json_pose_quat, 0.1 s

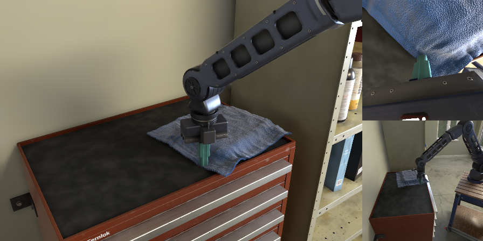R 627 508 975, 1 0 -100, 30 -95 0, 0. Camera -139 513 1496, 88 6 -46, 6 -100 -2
{"arm": {"position": [0.627, 0.508, 0.975], "rotation": [0.001, 0.988, 0.152, 0.003], "gripper": 0.000}}

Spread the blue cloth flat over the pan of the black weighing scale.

{"arm": {"position": [0.627, 0.508, 0.986], "rotation": [0.001, 0.988, 0.153, 0.002]}}
